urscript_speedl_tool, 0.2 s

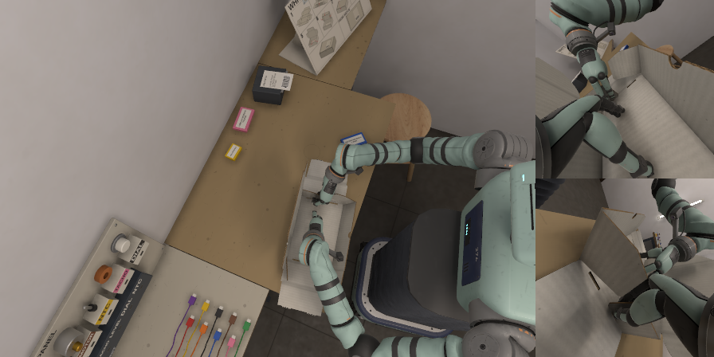R 84 1134 374, -40 91 12, -28 0 -96, 0, tips 12 34 104, 17 43 105, 3 44 104. L 75 1144 264, 0 100 3, -8 3 -100, 81, tips 13 10 102, 17 -88 105, 3 -90 105. Base. Camera 1977, -7 93 37, 100 8 0

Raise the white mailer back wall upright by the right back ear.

speedl(in_tool([0.005, 0.001, 0.008, 0.00, 0.00, 0.00]), a=5) # right
rq_move(255) # right
set_thumb([0.000, 0.000, 0.000]) # right
set_index([0.000, 0.000, 0.000]) # right
set_middle([0.000, 0.000, 0.000]) # right
speedl(in_tool([0.000, 0.000, 0.000, 0.00, 0.00, 0.00]), a=5) # left
rq_move(30) # left
set_thumb([0.000, 0.000, 0.000]) # left
set_index([0.000, 0.000, 0.000]) # left
set_middle([0.000, 0.000, 0.000]) # left
set_base([0.000, 0.000, 0.00])
